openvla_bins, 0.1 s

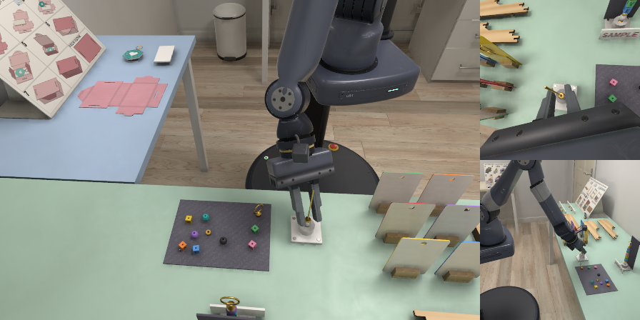R 130 105 600, 20 97 16, -96 23 -17, 21. Camera 566, -4 -69 -72

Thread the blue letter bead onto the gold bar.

127 123 127 128 128 128 49
